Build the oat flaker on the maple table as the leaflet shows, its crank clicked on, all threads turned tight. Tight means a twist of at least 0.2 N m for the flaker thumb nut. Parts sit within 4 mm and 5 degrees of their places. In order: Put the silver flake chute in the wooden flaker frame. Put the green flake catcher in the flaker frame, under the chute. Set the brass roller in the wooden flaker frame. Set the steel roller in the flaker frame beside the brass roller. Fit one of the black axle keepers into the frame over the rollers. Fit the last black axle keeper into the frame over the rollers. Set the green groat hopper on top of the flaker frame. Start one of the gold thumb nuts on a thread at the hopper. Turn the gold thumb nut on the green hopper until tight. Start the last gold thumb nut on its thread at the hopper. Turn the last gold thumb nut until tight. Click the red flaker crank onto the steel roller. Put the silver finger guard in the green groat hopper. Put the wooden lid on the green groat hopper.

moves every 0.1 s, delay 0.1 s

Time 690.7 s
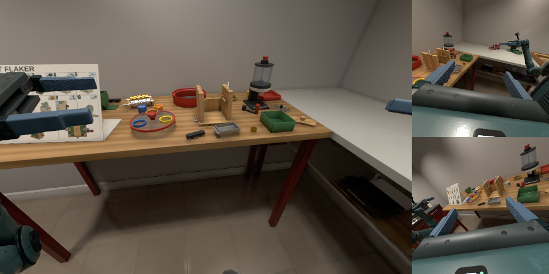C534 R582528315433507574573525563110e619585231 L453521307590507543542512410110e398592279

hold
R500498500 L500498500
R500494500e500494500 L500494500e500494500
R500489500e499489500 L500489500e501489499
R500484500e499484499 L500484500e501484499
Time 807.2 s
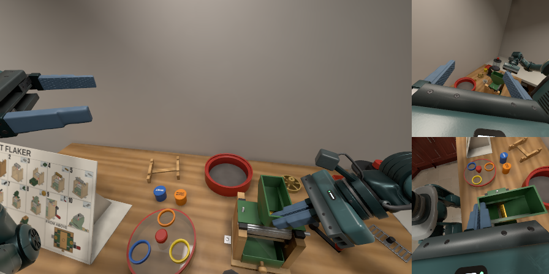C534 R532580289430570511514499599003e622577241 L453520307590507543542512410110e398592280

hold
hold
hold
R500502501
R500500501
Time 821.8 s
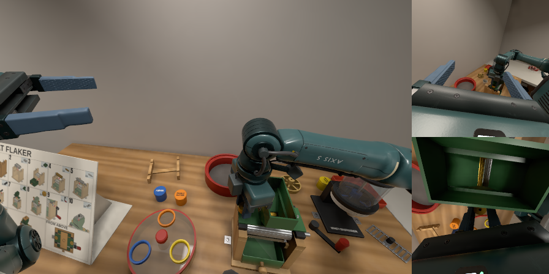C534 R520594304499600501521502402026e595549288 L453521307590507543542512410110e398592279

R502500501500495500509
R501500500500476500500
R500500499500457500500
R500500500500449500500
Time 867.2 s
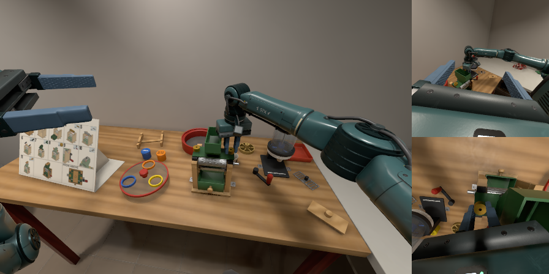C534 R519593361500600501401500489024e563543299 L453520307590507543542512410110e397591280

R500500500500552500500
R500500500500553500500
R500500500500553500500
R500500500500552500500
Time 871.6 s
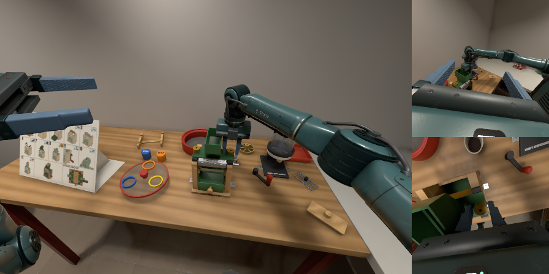C534 R520594361500600501600500491035e563546299 L453521307590507543542512410110e398592279

R500500500500448500500
R500500500500448500500
R500500500500448500500
R500499500500449500500
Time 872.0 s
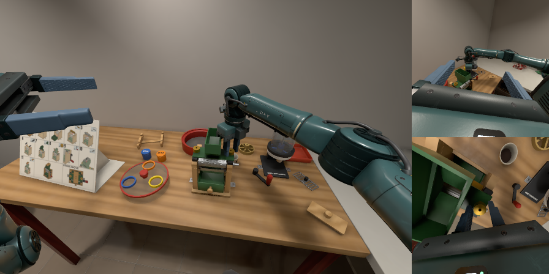C534 R520594361500600500576500565035e563545299 L453521307590507543542512410110e398592279

R500499500500449500500
R500500500500448500500
R500501500500448500500
R500500500500448501500
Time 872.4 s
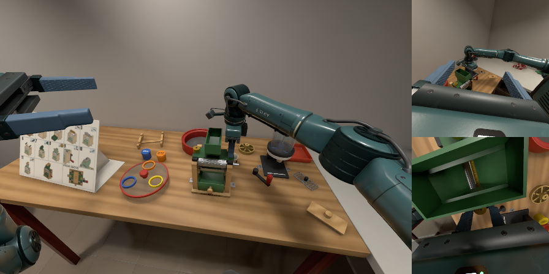C534 R520594361500600501507499600035e563544299 L453521307590507543542512410110e398592279

R500500500500448501500
R500500500500448500500
R500500500500449500500
R500500500500448500500
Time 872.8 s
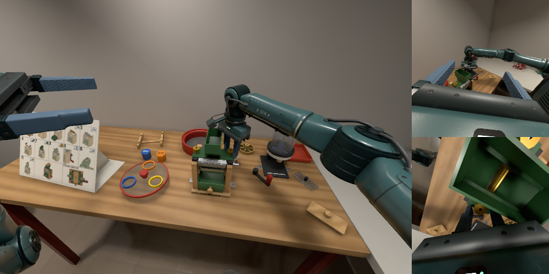C534 R520594361500600501434499575035e563544299 L453521307590507543542512410110e398592279

R500500500500448500500
R500500500500448500500
R500500500500448500500
R500500500500452500478
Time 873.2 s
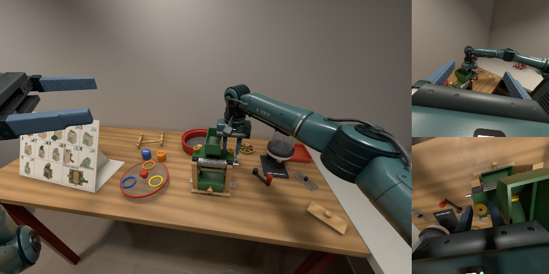C534 R520594361500600501400500504035e563543299 L453521307590507543542512410110e398592279

R500500500500469500500
R500500500500490500500
R501499501500518500500
R501499501500541500500
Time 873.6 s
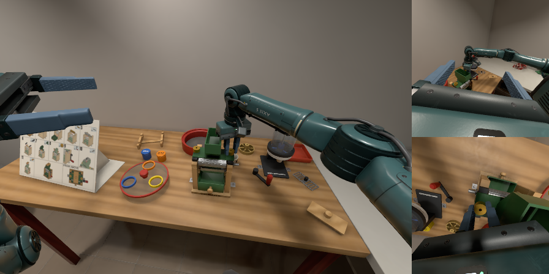C534 R519594361500600500404500472024e563543299 L453521307590507543542512410110e398592279

R500499501500552499500
R500499500500553500500
R501499500500553500500e500503501
R501499500500553499500
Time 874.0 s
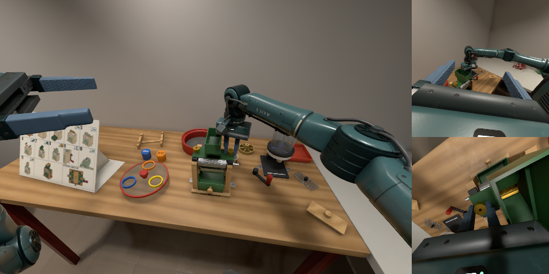C534 R519594361500600500407500537024e563543299 L453521307590507543542512410110e398592279

R500499501500553499500
R500499501500553500500
R500499500500552500500
R500499500500552499500
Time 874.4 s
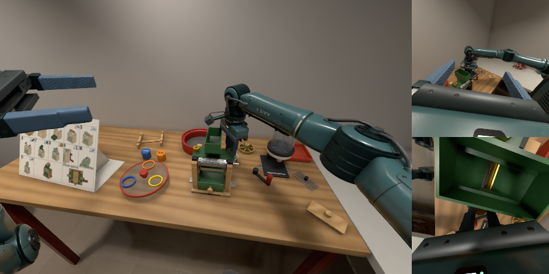C534 R519594361500600501472499596024e563544299 L453521307590507543542512410110e397591280

R500499500499553499500
R500499501500552500500
R500499501500552500500
R500499501500552500500
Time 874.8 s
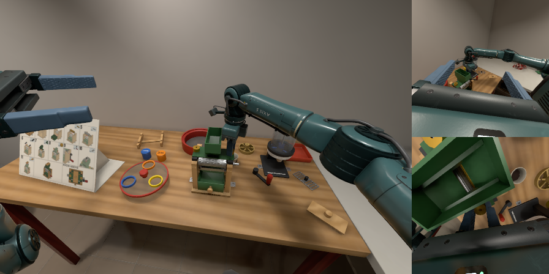C534 R519594361500600501549499587024e563544299 L453521307590507543542512410110e398592279

R500499501500552500500
R500499501500553500500
R500499501500553500500e498505500
R500499501500553500500
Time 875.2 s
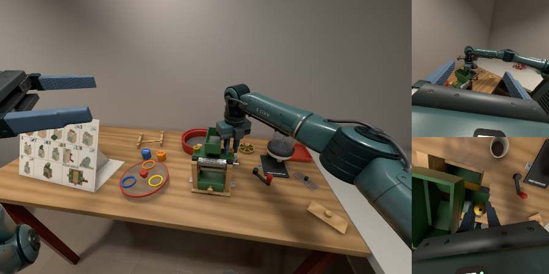C534 R519594361500600501597500526024e563544299 L453521307590507543542512410110e397592279

R500499501500553500500
R500499501499553500500
R501499501499552500500
R501499501500553500500
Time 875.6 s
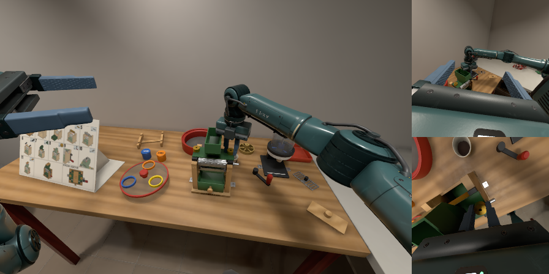C534 R519594361500600501590500457024e562546299 L453521307590507543542512410110e398592279

R501499500500552499500
R501499500500552499500
R501499500500552499500
R501499500500553499500
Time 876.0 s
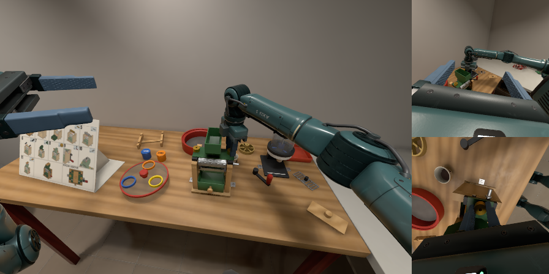C534 R519594361500600501532501405024e563547299 L453521307590507543542512410110e398592279

R501499500499552499500
R501499500499549499500
R501499500500530500500
R501499500500511500500
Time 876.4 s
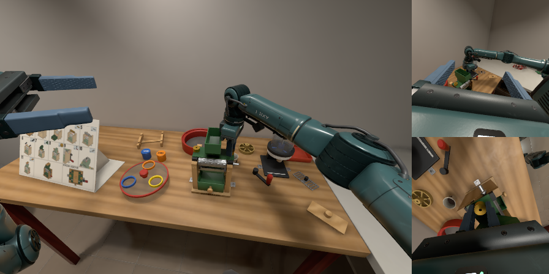C534 R519594361500600501451501413024e562547299 L453521307590507543542512410110e398592279

hold
hold
R501499500499498500511
R501499500499494500500
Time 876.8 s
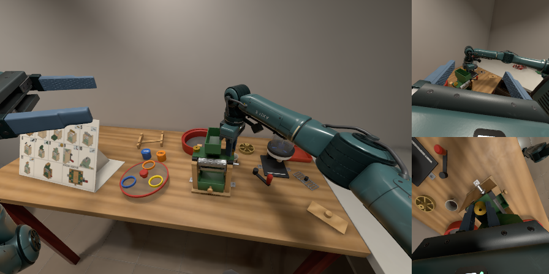C534 R519594361500600501447501415024e563548299 L453521307590507543542512410110e398592279

R500500500500476500500
R499501500500458500500
R499500500500450500500
R500500500500449500500
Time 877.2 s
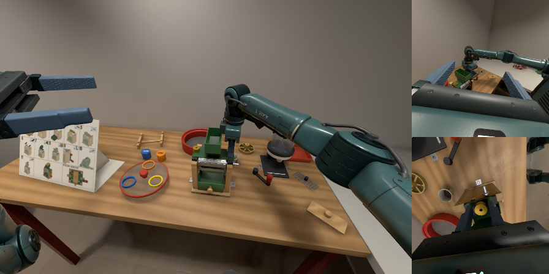C534 R520594361500600500490500401035e562547299 L453521307590507543542512410110e398592279

R500500500500448500500
R500500500500448500500
R500500500500449501500
R500500500500447501500
